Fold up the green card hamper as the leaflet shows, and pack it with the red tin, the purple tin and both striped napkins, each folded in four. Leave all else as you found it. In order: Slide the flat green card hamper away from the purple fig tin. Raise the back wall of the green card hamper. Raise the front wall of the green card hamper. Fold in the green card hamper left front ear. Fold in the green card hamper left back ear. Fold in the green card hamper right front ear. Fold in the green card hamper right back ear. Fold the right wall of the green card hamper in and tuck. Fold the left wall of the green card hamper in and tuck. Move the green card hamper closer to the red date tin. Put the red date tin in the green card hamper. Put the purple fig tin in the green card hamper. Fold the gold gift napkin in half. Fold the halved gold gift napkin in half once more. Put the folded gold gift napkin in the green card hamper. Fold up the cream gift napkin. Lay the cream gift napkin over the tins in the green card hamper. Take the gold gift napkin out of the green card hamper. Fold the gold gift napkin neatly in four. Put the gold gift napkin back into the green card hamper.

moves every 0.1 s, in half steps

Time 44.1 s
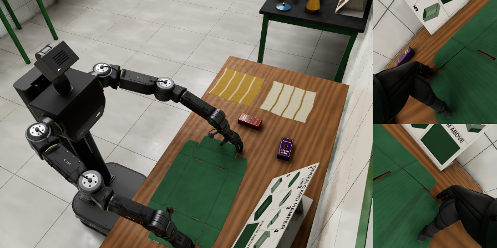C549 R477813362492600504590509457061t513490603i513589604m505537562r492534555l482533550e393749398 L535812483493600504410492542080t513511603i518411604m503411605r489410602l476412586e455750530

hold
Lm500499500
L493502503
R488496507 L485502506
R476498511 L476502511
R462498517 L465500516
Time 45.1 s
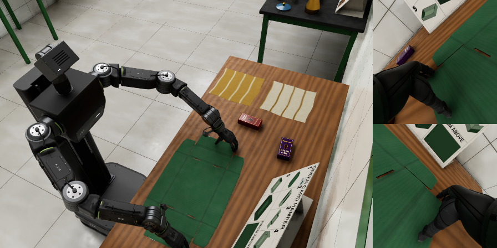C549 R470813366492600504590508457061t513490603i513589604m505537562r492534555l482533550e380747385 L528812486493600504410492542080t513511603i518410604m503409605r489410602l476412586e456749544

R448498526 L452500525m500503501
R448498526 L451500523m500503501e497490548
R448500526 L451500523m500503501
R449498524 L451500523
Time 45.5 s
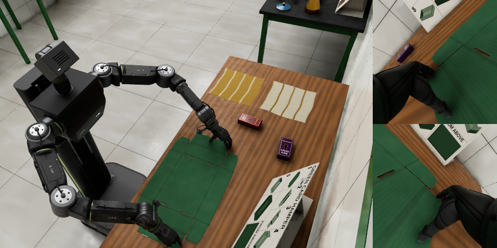C549 R462812370493600504590508457061t513490603i513590604m505537562r492534555l482533550e371745379 L521812490493600504410492543080t513510603i518410604m503410605r489410602l476412586e455748554

R449498524 L451502523m500503501
R449498524500502500500 L454502524501502502500m500504501
R450500526i500498501 L454502524
R450500526 L453502522
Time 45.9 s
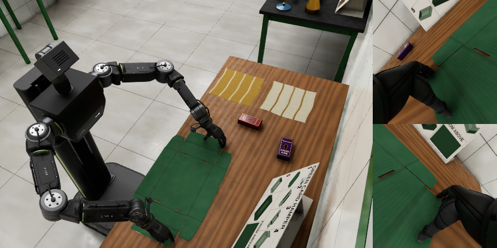C549 R454812373493600503589508456061t513490603i513590603m505537562r492534555l482533550e364744376 L514812493494600504410493544080t513510603i518410604m503410605r489410602l476412586e453747562

R452500525 L453502522
R452500525503500501500 L453502522
R451500523e470492488 L454502524
R450500526503502501500 L453500522501502504500
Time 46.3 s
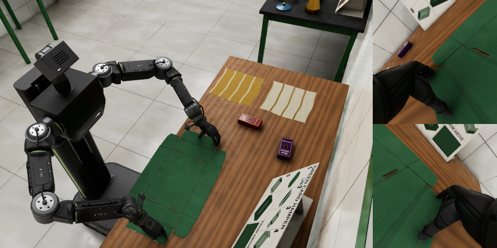C549 R447812377493600504589508456061t513490603i513589604m505537562r492534555l482533550e357743373 L507812496494600504410493544080t513510603i518410604m503410605r489410602l476412586e451746568

R450500526 L454500524m500504500
R452500525i500498501 L455502524
R453500522 L457502521
R459500520 L460500518
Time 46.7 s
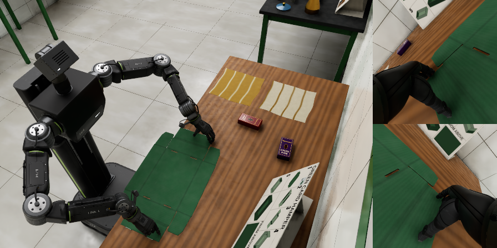C549 R439812381493600504589508455061t513490603i513589604m505537562r492534555l482533550e351743371 L500812500493600504411492545080t513510603i518411604m503411605r489410602l476412586e448746574

R462500519 L465500516
R470500516 L471500513
R475500512 L477500513
R482500509 Lm501502501
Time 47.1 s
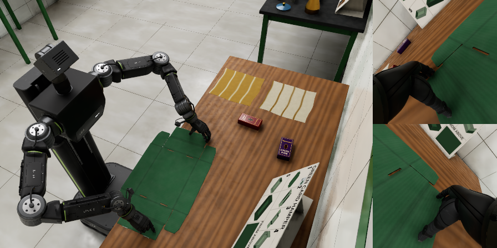C549 R434812384493600504589508455061t513490603i513589604m505537562r492534555l482533550e347743370 L495812502493600504411491544080t513510603i518411604m503411605r489410602l476412586e446746577

hold
hold
L496502501m500502501
hold
hold
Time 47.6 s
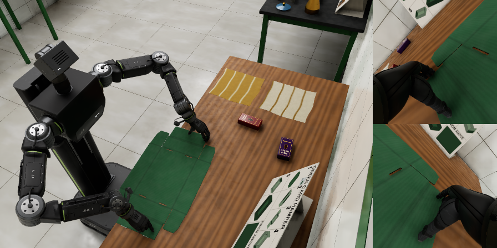C549 R433812384493600505589508455061t513490603i513589604m505537562r492534555l482533550e346742370 L494812503493600504411491545080t513511603i518411604m503410605r489410602l476412586e446745578

R502486499t500502501i500496501 L497488499
R508474499t500508501i500492501 L493474494500502500500
R526466507501502502500t500510498i500489496 L479462480500506500500
R548468518t500511494i500487489 L460460468499510498500m500499500e507482495
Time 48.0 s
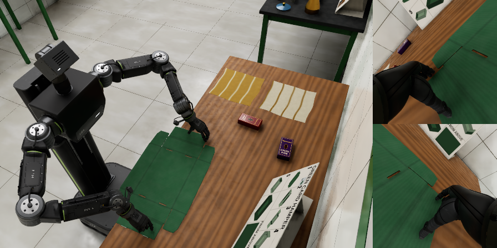C549 R434809384492600505589509455051t512495604i513580604m505537562r492534555l482533550e347742370 L493809502493600504411491545080t513511603i518411604m504412606r489410602l476412586e446745578

R571480533501500504500i500495494 L436472452497518499500m500498499e507492491
R589490543502500506500i500497494e601500530 L419486441497522499500e509500484
R598498550i500499497e611502539 L408496435497526499500e510510477
R604500552502500506500t499496490 L403502432497526497500e513512472
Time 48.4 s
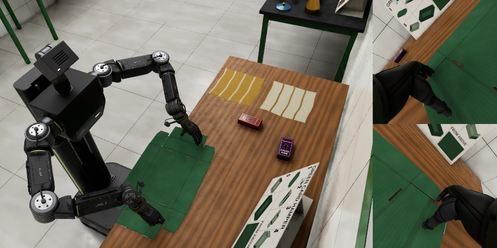C549 R447807390490599506588512455035t514507604i513572595m505537562r492534555l482533550e361741374 L482806493494600504416493554080t513511603i518411604m504411605r489410602l476412586e447744577

R604502554t499497492 L401502431497528497500
R604502552501500504500t500502496i500499500 L400502429497528497500
R599502552501500504500t500505500i500495499m500500499r500500499l500500499 L403500430497528497500
R594502550501500504500t500501499i500500499m501500500r499500500l501500500 L405502431497526497500
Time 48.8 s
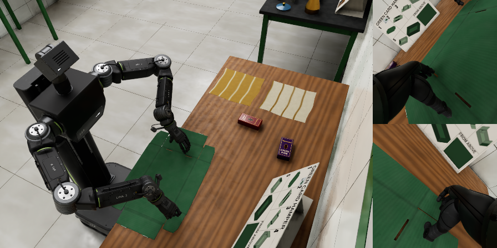C549 R464808398486599507588516455034t513507596i513570594m505537562r492534555l482533550e378743383 L467806482497600504426495567080t513511603i518411604m504411605r489410602l476412586e450747571

R584504545t500501500i500499500m501500500r499500500 L412502438497524499500
R570510537501500502500t500506499i500495500m500500498r500500499l500500499 L420502443497522499500
R547522527t500500497i500502500m499500500r501500500l500500501 L433506453497520499500
R525532516i500503500l500500501 L444512461497516499500
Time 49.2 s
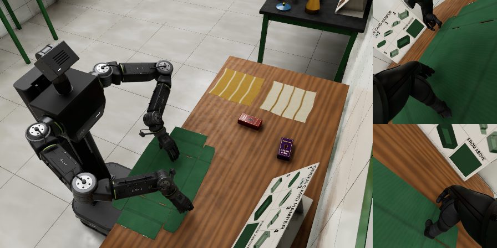C549 R476809404484598508588518455029t513510595i513567593m505537561r492534555l482533549e390745394 L454807473499600503434497575080t513511603i518411604m504411605r489410602l476412586e452750564

R509534507r500500501 L462518474
R500528504m500500501 L477522485
R491516504 L490518495e501506491
R483508506 L496512500500502500500
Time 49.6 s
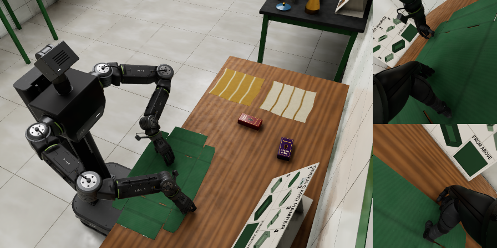C549 R477814405484598508588518455034t513507593i513571593m505537562r492534556l482533551e391748396 L450810469499600502438498578080t513511603i518411604m504411605r489410602l476412586e452753560

R479502506
R476500505e488494485
R476500505
R474500506 L498498501
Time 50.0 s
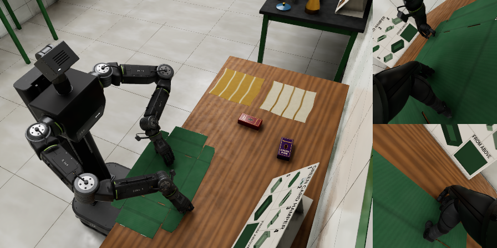C549 R474815406485599508588517455035t513507593i513572593m505537563r492534556l482533551e389747393 L450811469499600502438498579080t513511603i518411604m504411605r489410602l476412586e452753560

R476500505
R478500504
R484500504
hold
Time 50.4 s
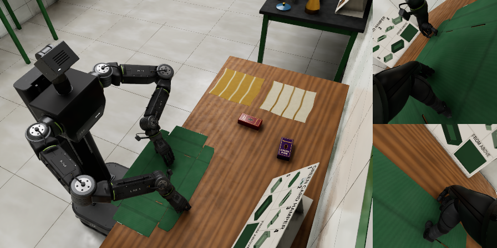C549 R471815407485599508588517455035t513507593i513572593m505537563r492534556l482533551e387747391 L450811469499600502438498579080t513511603i518411604m504411605r489410602l476412586e452753560

Ri500499501
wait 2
R496500501
hold
L496498500
hold
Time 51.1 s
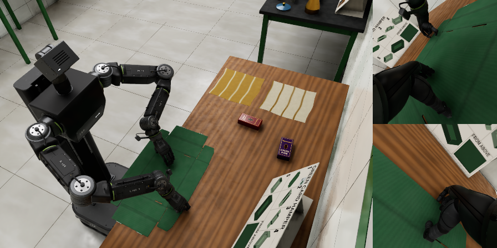C549 R471815407485599508588517455035t513507593i513572594m505537563r492534556l482533551e386747391 L450811469499600502438498579080t513511603i518411604m504411605r489410602l476412586e452753560

hold
hold
R506496504
R512490510503500501500
R517482515503500503500i500499500 L498500501499500496500
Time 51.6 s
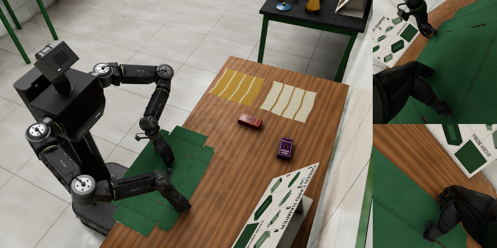C549 R472814408484598509588518455034t513507593i513571594m505537563r492534556l482533551e387747392 L449811469499600502438498579080t513511603i518411604m504411605r489410602l476412586e452753560

R515476518 L496502501497500493500
R513476517501500504500i500500499 L496504501494500490500
R510478515501500504500i500501500 L494504500493500488500
Ri500501500 L494506500493500488500
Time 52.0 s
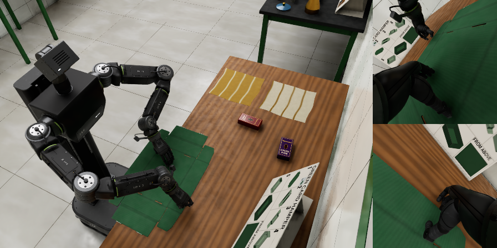C549 R474811410482598510587520455034t513507593i513571594m505537563r492534556l482533551e390746394 L449811469504600499438504579080t513511603i518411604m504411605r489410602l476412586e451754561

L494506500495500487500
R499496503 L496506500496500489500
L496504500496500489500
hold
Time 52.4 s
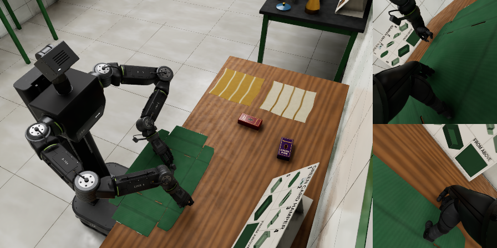C549 R474810410482598510587521455034t513507593i513572594m505537563r492534556l482533551e391745395 L449812469511599497439509579080t512511603i518411604m504411605r489410602l476412586e451756561

hold
hold
hold
hold
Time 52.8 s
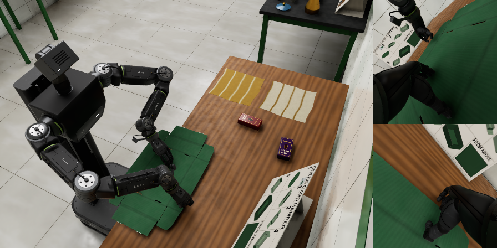C549 R474810410482598510587521455034t513507593i513572594m505537563r492534556l482533551e391745395 L449812469512599496439510579080t512511603i518411604m504411605r489410602l476412586e450757561

L498500501
Lt501499500
R496498501
hold
Lt501498501
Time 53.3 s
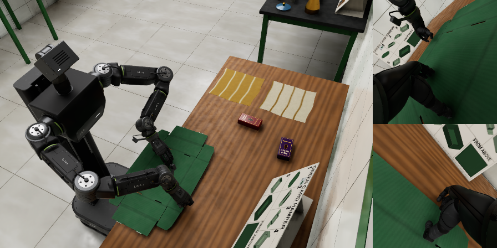C549 R474810410482598510587521455034t513507593i513572594m505537563r492534556l482533551e390745394 L449812469512599496439510579080t512511603i518411604m504411605r489410602l476412586e450757561

hold
R498498501
hold
hold
R498506501501500504500
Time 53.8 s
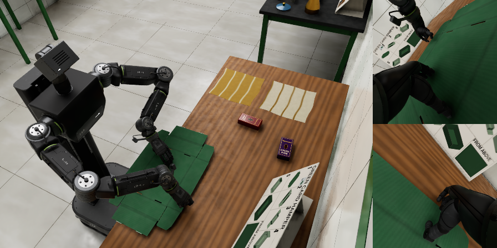C549 R474810411482598510587521455034t513507593i513572594m505537563r492534556l482533551e390745394 L449812469512599496439510579080t513511603i518411604m504411605r489410602l476412586e450757561

R498512501502500506500
R498518501505500507500
R496518501505500507500
R489512504
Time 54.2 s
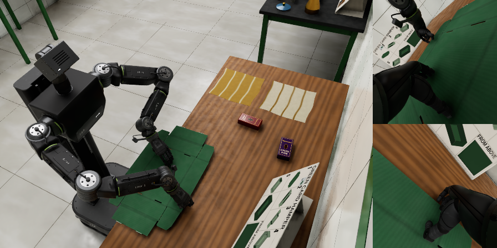C549 R474812411478597512586525456034t513507593i513572594m505537563r492534556l482533551e391747396 L449812469512599496439510578080t513511603i518411604m504411605r489410602l476412586e450757561

R484506508501500504500
R480500510 L498500501501500504500
R480498510 L499500498504500509500
R481492507 L499500498507498512500
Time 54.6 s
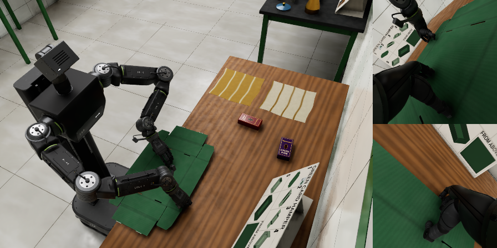C549 R472813412477597512586526456035t513507593i513572594m505537563r492534556l482533551e390747395 L449812469510599497439508579080t513510603i518411604m504411605r489410602l476412586e450756561

R485484506 L499500498508500514500
R488478507 L499500498510500515500
R490474506i500498500e497482493 L499502498510500515500t500501500
R490474506 L499504498510500515500
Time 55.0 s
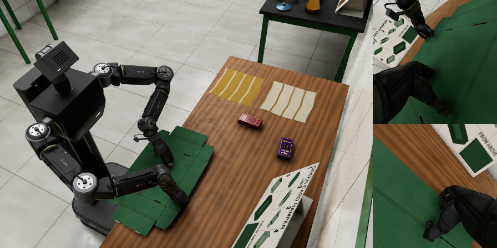C549 R470811413477596512586526456036t513507593i512575594m505537563r492534556l482533551e389745393 L449812469502600501438500579080t513510604i518411604m504411604r489410602l476412586e451755560

R490474506i501496499 L497506499508500514500m500498501
R490474506i501495499 L498508501507500512500
R490474508i502494499
R490476508i502493499 Lm500497502
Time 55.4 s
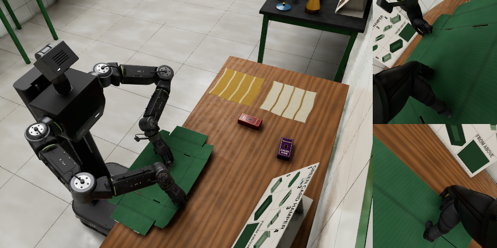C549 R468807413477596513586527456036t513507593i512575594m505537563r492534556l482533551e388743392 L449811469498600503438496579080t513510603i518411604m503412604r489410602l476412586e452753559

R490478508
Ri501492499 L499512503
Ri501492499
R497492503i501491499 Lm501496501
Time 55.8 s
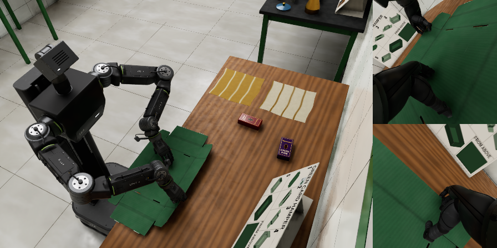C549 R467805414477596513585527455036t513507593i512574594m505537563r492534556l482533551e388742391 L449811469497600503438496579080t513510603i518411604m503412605r489410602l476412586e452753559

hold
Ri502491499 Lm501495501
hold
Ri502492498 Lm500494500
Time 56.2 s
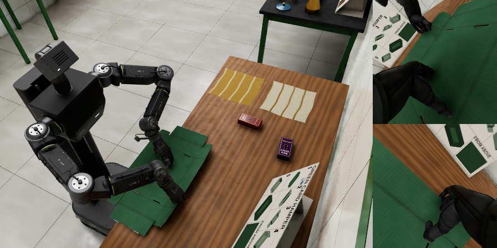C549 R467805414477596513585527455035t513507593i512572594m505537563r492534556l482533551e387742391 L449811469497600504438496579080t513510603i518411604m504412606r489410602l476412586e452753559

Lm500494500
hold
Lm500493500
hold
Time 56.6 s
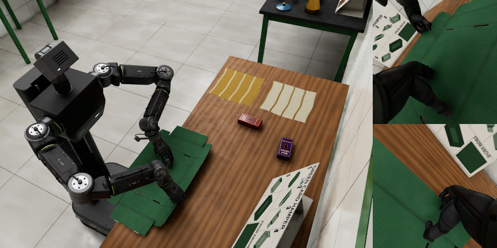C549 R467805414477596513585527455034t513507593i513571594m505537563r492534556l482533551e387742391 L449811469497600504438495579080t513511603i518411604m503412606r489410602l476412586e452753559

R498498507499500496500
R494498517495504493500 Lm500493499
R490494525495504493500 L499514503m500492499
R489488532
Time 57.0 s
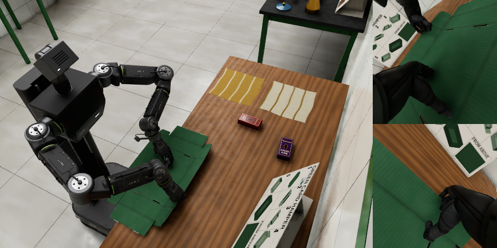C549 R466805415479597512585524454034t513507593i513571593m505537563r492534556l482533551e387742390 L449811469497600504438495579080t513511603i518411604m503412606r489410602l476412586e452753559

R490482534499502496500 L499514503
R490480536i501493499 Lm500492499
R490478536 L500512500503500503500
R489480538e508482505 L498512501m501492499
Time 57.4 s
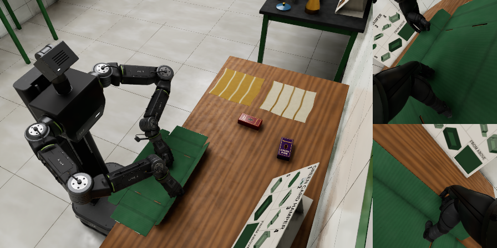C549 R465802420480597511585523452035t513507593i512573594m505536562r492534556l482533551e387741390 L449812469497600504438495578080t513511603i518411604m503411605r489410602l476412586e452754559

R486482537e511476506
R486486537i502491498e508474505
R486488535e508472505
R484490536e512476508
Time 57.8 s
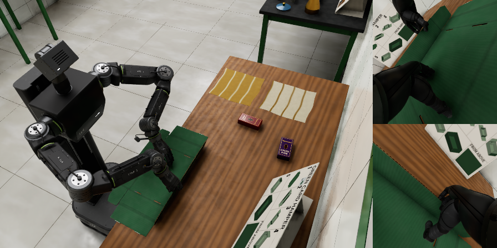C549 R463800425481597511585523452034t513507593i513571593m505537563r492534556l482533551e388737391 L449812469497600504438495578080t513511603i518411604m503410605r489410602l476412586e452754559

R484492536i502493499e509480507
R484494536e510482509
R484496536i501494500e510478509
R484500536e511478511
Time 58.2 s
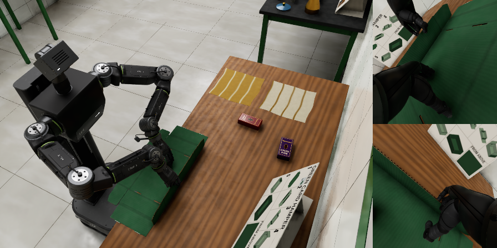C549 R461799430481597511585522452033t513507593i513570593m505537563r492534556l482533551e390734392 L449812469497600504438495578080t513511603i518411604m503410605r489410602l476412586e452754559

R485502534e512480510 Lm501493499
R486502531i501496500e511484513 L500510500
R487504522e507488508
Re507492508
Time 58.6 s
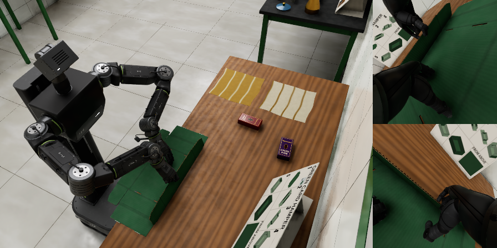C549 R459799435481597511585522452034t513507593i513570593m505537563r492534556l482533551e391731393 L449812469497600504438495578080t513511603i518411604m503410605r489410602l476412586e452754559

Ri500496500
R498502505i500497500
hold
Lm501493500
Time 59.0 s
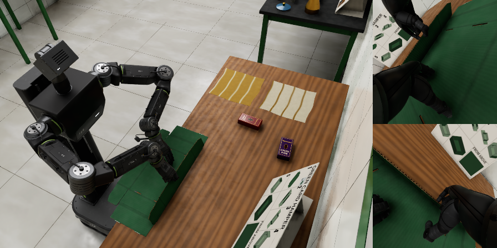C549 R458799436481597511585522452034t513507593i512570593m505537563r492534556l482533551e391730394 L449812469497600504438495578080t513511603i518411604m503410605r489410602l476412586e452754559

Ri501497500
R502502499
R510500494i501498501
R519500488
R528500485
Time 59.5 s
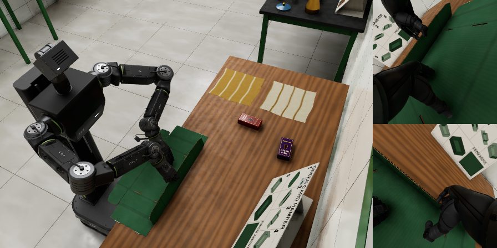C549 R460799435481597511585522453034t513507593i513571594m505537563r492534556l482533551e392730394 L449812469497600504438495578080t513511603i518411604m504410605r489410602l476412586e452754559

R531502481i500498500
R530504482i500499500
R528508483
R523508487
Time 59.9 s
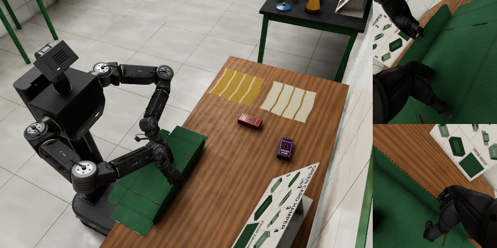C549 R465799433480597511585523453034t513507593i513570594m505537563r492534556l482533551e393731396 L449812469497600504438495578080t513511603i518411604m504410605r489410602l476412586e452754559

R517508489
Ri500500499
R505504496
Lm500494499
